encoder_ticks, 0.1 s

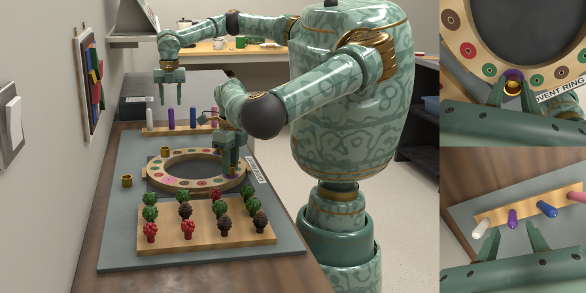R joints 105 61 -106 94 -116 95 99, 503 -374 136, 0 0 -100, -100 8 0, 48. L joints 82 27 -96 119 103 -103 82, 363 71 60, 0 0 -100, -69 -72 0, 28. Torso joints 307. Base. Camera 564 1165 557, -14 -92 -36, -99 16 0
3243,2743,837,3120,728,3126,3172,48,2977,2359,959,3400,3218,871,2977,28,307,0,0,2048

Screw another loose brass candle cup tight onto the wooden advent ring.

3242,2742,837,3120,727,3125,3172,48,2955,2360,982,3400,3222,844,2665,0,307,0,0,2048
